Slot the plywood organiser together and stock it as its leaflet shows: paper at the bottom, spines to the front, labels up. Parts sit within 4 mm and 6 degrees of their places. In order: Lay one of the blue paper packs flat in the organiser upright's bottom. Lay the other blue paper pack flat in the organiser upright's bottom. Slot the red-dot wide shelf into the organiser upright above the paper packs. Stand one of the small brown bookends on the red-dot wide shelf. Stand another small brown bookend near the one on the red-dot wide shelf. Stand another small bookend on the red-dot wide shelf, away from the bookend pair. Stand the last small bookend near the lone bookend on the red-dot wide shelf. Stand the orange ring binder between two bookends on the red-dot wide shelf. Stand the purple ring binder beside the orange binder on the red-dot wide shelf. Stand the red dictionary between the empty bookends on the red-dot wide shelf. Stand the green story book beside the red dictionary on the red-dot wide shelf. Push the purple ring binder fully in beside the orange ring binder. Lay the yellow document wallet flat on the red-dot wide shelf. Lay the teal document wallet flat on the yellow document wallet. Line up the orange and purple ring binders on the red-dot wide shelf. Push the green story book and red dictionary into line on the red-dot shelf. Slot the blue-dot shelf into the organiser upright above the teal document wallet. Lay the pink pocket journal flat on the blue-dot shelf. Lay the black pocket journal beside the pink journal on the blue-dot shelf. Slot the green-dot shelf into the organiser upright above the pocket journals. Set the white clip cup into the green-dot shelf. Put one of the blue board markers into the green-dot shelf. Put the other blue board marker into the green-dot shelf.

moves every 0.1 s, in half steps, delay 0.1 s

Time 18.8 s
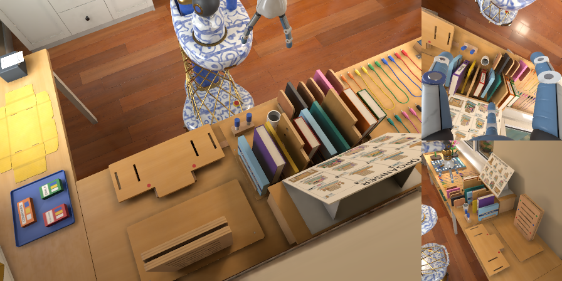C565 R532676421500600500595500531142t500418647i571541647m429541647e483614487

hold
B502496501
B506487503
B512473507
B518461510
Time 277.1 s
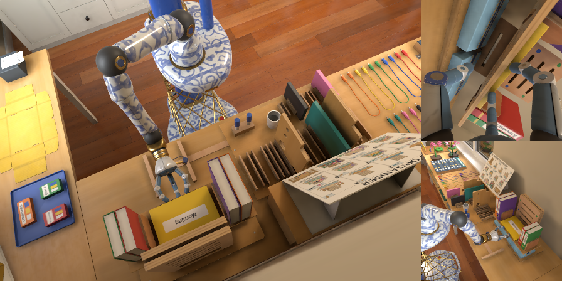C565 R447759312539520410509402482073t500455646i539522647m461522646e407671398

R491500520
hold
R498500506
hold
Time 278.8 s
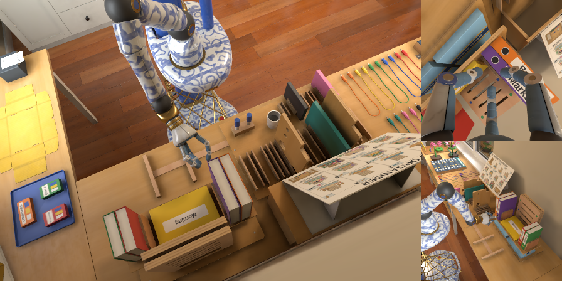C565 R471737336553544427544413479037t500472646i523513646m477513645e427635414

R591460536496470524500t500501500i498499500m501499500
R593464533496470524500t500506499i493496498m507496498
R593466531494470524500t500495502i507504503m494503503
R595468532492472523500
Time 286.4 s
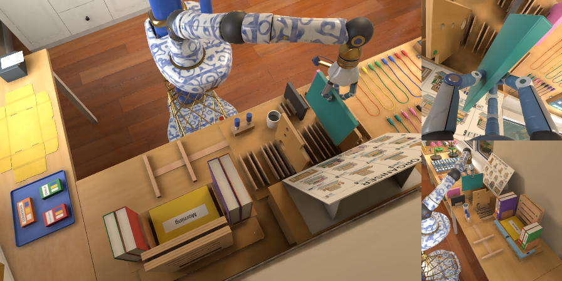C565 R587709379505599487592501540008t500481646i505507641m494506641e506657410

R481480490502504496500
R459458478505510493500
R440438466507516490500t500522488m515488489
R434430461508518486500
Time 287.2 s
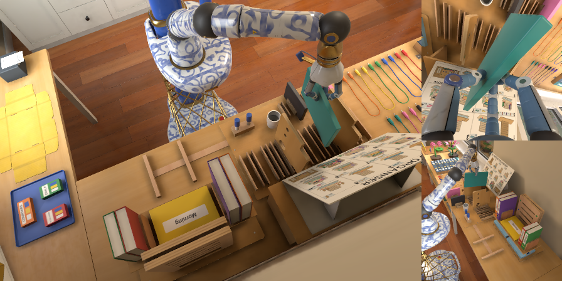C565 R569690368516598491596486523008t500481646i505507641m494506641e485644406

R421434451500524485500
R420438453500524485500
R416444452497524486500
R415450449495524485500
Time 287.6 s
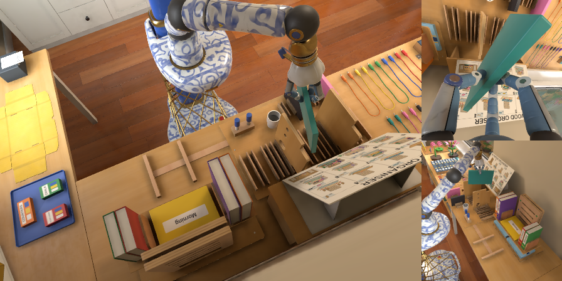C565 R553676358526596488597475505008t500481646i505506641m494506641e469637406

R411454449493524486500
R409458448493524486500
R409464448491524485500e431482525
R407470448491522485500
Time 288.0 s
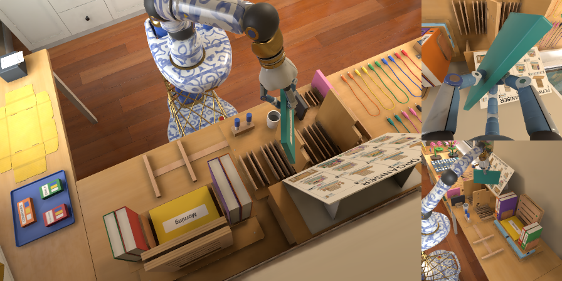C565 R535667347533592478593464490008t500481646i505506641m494506641e454631412

R404474449489522485500
R404480449488522486500
R404484449487522486500
R403488448485522483500e439496531
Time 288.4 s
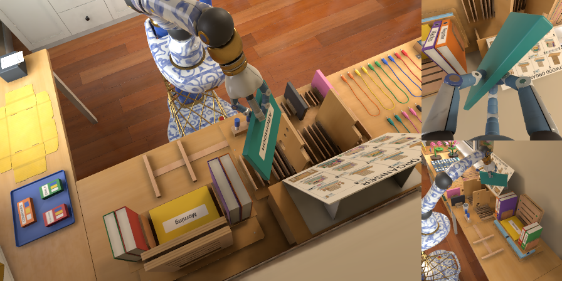C565 R515661336538586466586453478008t500481646i505506641m494506641e441628418

R402490450485522483500
R399492451485522485500
R400498453483520484500
R399504455484520482500
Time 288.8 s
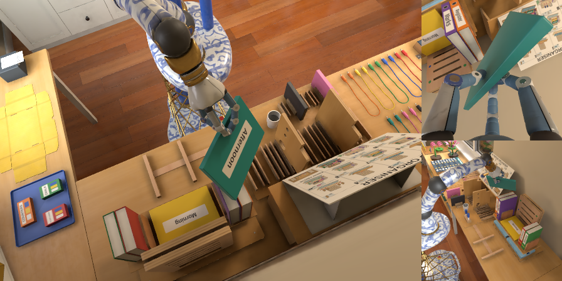C565 R494659324541577451575441471008t500481646i505506641m494506641e429627425

R399508457482522481500
R400514460480522481500
R399522466478522480500e437520530
R401528471476522479500
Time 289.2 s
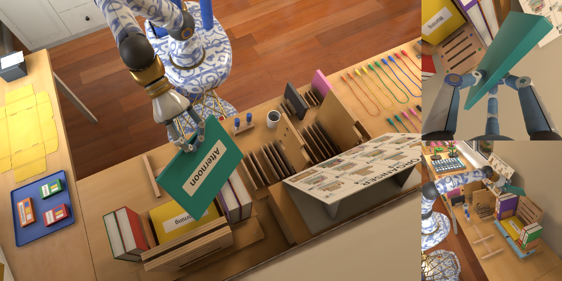C565 R476660316542565437564429469008t500481646i505506641m494506641e417629431

R409540483477522477500
R422550495477520477500
R433564509477520477500
R444576520475520476500
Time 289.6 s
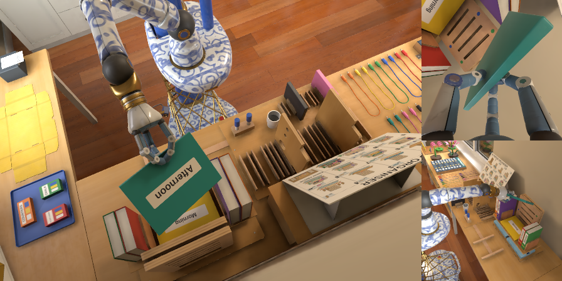C565 R454668310539545420544414474008t500481646i505507641m494506641e405634438

R457588534477518477500
R471596542478516480500
R481600546480514481500
R486600548482512481500
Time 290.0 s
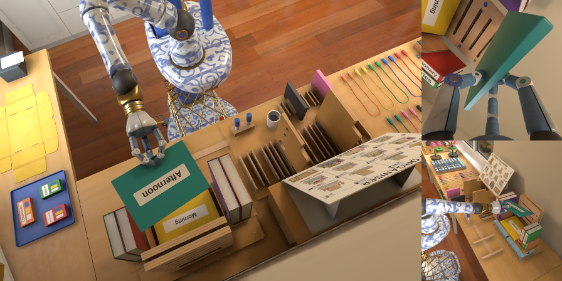C565 R444686317534525409527405484008t500481646i505507641m494507641e398638444

R489600547482512481500e441574480
R489600545483510484500e435596475
R490602544485510485500e435614475
R488602543485508485500
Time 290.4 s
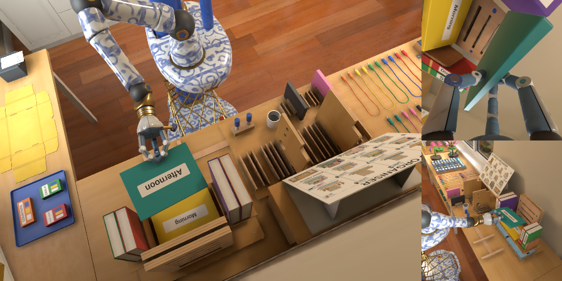C565 R442707327528509404513401494008t500481646i505507641m494507641e387653441

R490598539487508486500
R490592535486508487500
R493576527489506491500
R494556519492504492500
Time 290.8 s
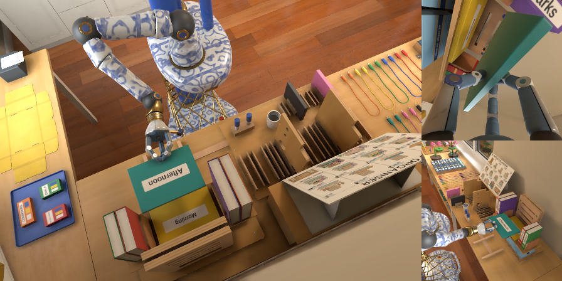C565 R439728335522497403503400504008t500481646i505507641m494507641e376679437

R498528510
hold
hold
hold
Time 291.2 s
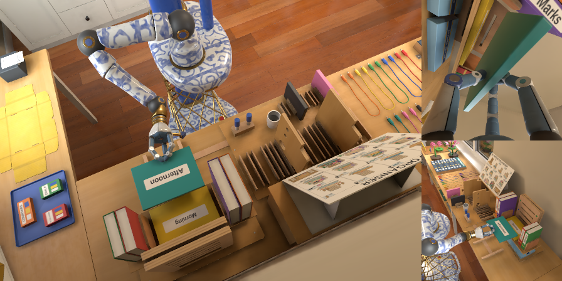C565 R439735338520493402500400507008t500481646i505507641m494507641e374689437

hold
R509506480496498498500e501522487
R518514458495498496500e508538465
R525522441495498496500e515544450
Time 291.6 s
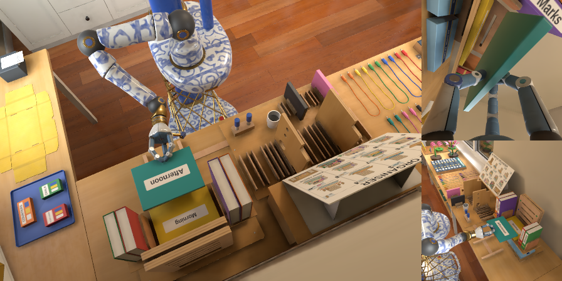C565 R439735338520493402500400507008t500481646i505507641m494507641e374691436

R528522438495498496500e519542445
R524518447494498498500
R520514458496498498500
R509508478
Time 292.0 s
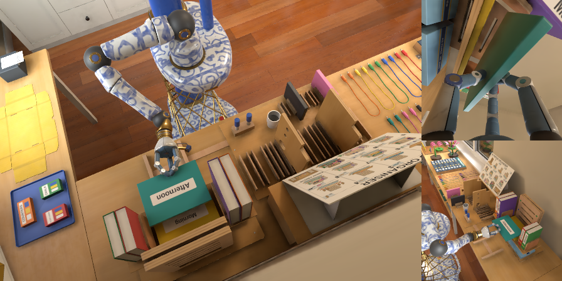C565 R445740325522488403497401511008t500481646i505507641m494507641e378700426

R503502493
hold
hold
hold
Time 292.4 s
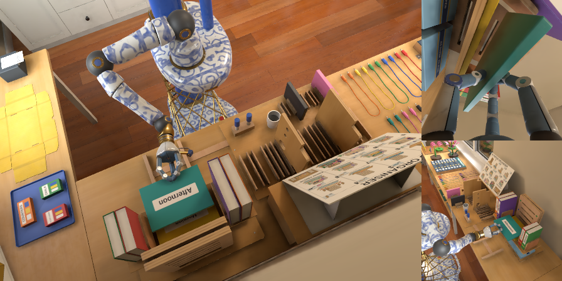C565 R446741322523488403497401512008t500481646i505507641m494507641e379701423

R505510487
R511520474
R512526471
R509522478
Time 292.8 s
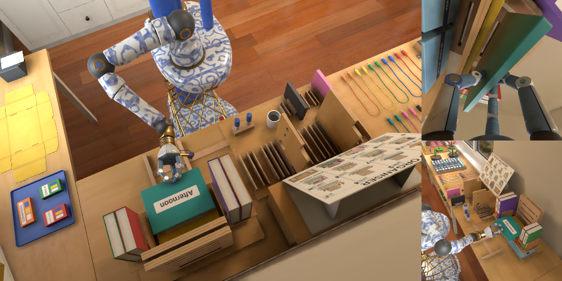C565 R447743320523488403497401512008t500481646i505507641m494507641e381703421

R506520485e508526491
R505518489
R502510494
hold
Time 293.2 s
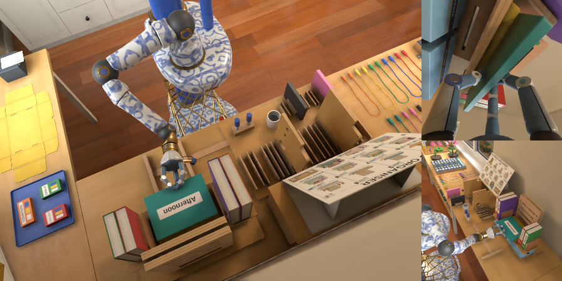C565 R449748315523488403497401512008t500481646i505507641m494507641e383708418

hold
hold
hold
R500500500t500519490i489490491m512490490
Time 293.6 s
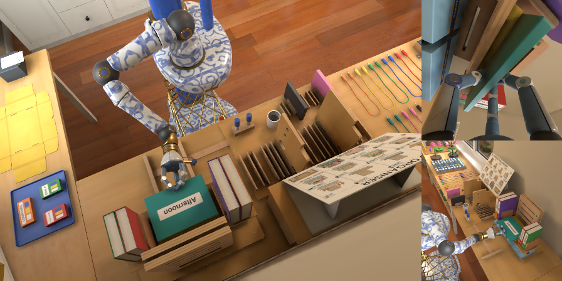C565 R449749315523488403497401511008t500481646i505507641m494507641e383708417

Rt500508495i500496498m501496498
Rt500496500i514504504m487504504
Rt500492501i518507505m482507505
Rt500492501i520508505m481508505
Rt500494501i511505503m489505503
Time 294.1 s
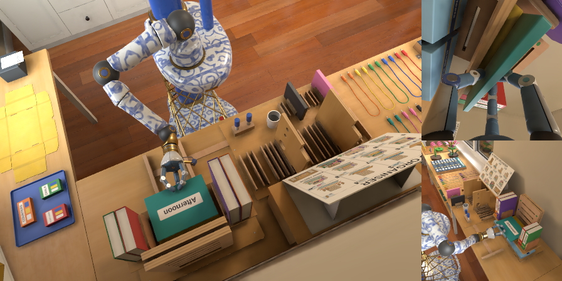C565 R449749315523488403497401512023t500477646i515509644m485509644e383708417

Rt500498500i504502501m497502501
hold
Rt500501500i499500500
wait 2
R491498520t500494500i505503500m495503500
R484500539t500488500i510505500m490505500
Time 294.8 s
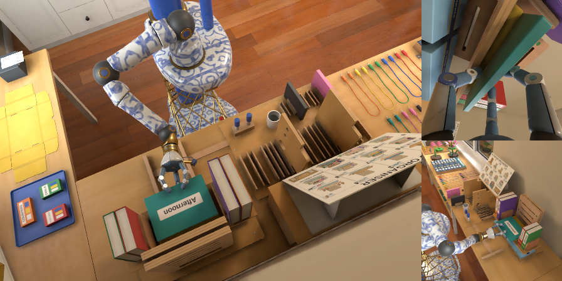C565 R449749315523488403497401512040t500472647i524514647m476514647e383709417

R479500545502498501500t500484500i514508500m486508500
R481502540506496502500
R485506524511494505500
R491510507515490506500
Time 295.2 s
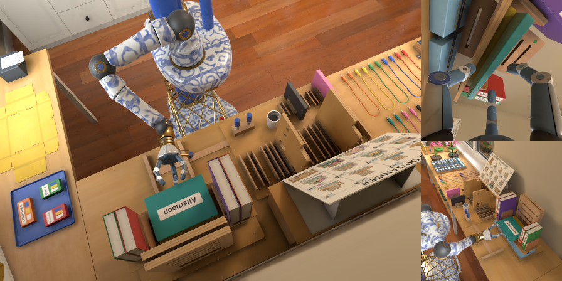C565 R445749323524490403497401510068t500457647i537521647m464521647e379705424

R493512497517490505500
R493510497519490506500
R494510498520488509500
R493510495520488509500
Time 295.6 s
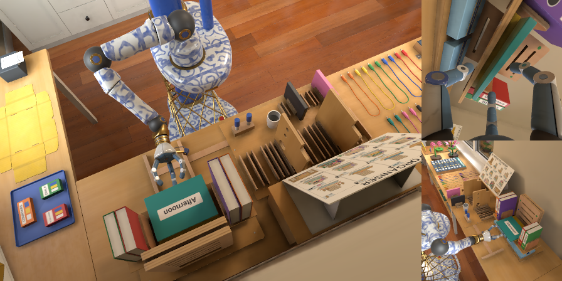C565 R444752324531502405501400498073t500455647i539522647m461522647e378696425

R493510495518490508500
R495510496517490505500
R499508491514492504500
R505504483507496503500
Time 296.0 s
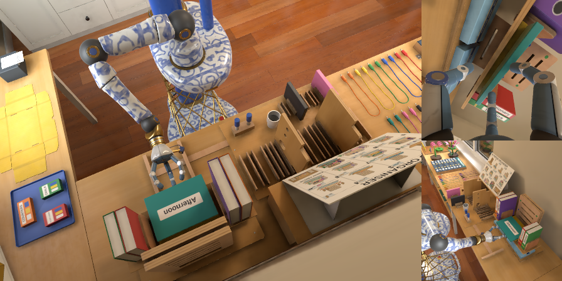C565 R443754323537515408506401486073t500455647i539522647m461522647e379688425

R512500472e511502479
R516498468e513506475
R517498466e513506475
R516498468
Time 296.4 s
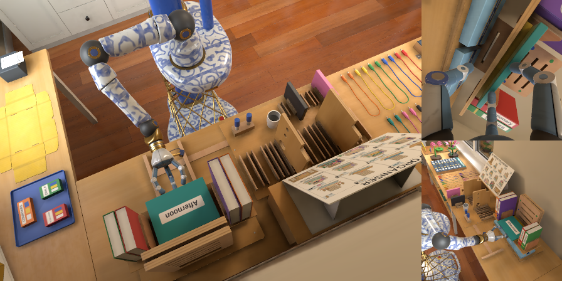C565 R444755318539520410508402482074t500455647i539523647m461522647e381687421

R511500474
R507500483
R504500491
R503500499
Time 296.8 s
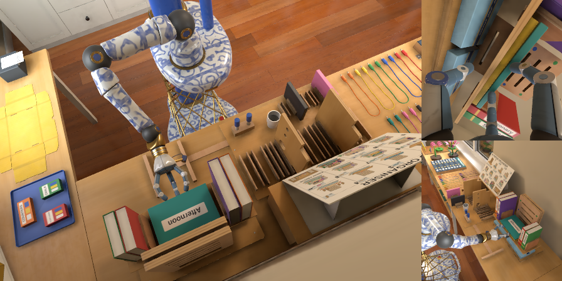C565 R447755313539520410508402482074t500455647i539523647m461523647e384688417

R495500511
R491500520
R494498515
hold
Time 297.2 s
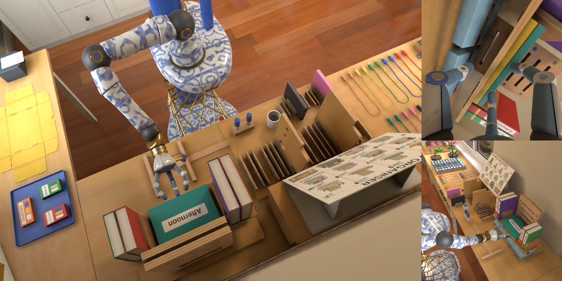C565 R447755314539520410508402482074t500455647i539523647m461523647e383688418

R500500500
hold
hold
hold
R494488519501498503500t500495500i504503500m495503500
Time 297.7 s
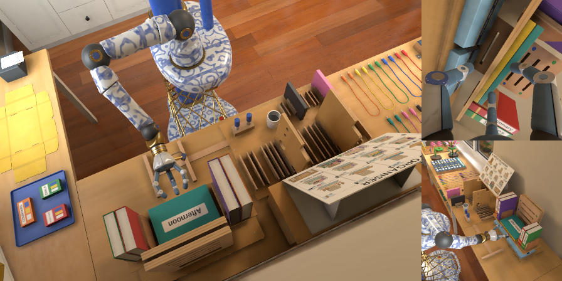C565 R446755315539520410508402482074t500455647i539523647m461523647e383687418

R492474535501496507500t500497500i502501500m498501500
R506460526500490515500t500493500i506504500m494504500
R524452506501484524500t500498500i502501500m498501500
R535446495500482530500t500493500i506503500m494503500
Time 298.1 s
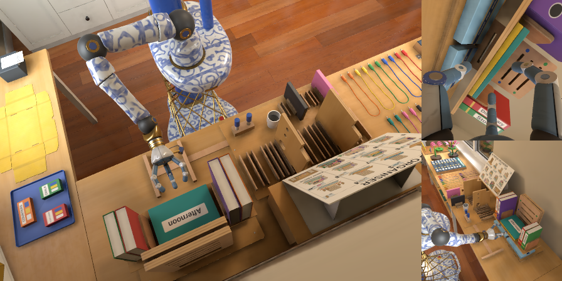C565 R446749320542523412517403482084t500450647i543525647m457525647e383680422

R536442498499482532500t500489500i510505500m490505500
R539442501499480532500t500486500i512507500m488507500
R539444501502480531500
R540444502501480533500
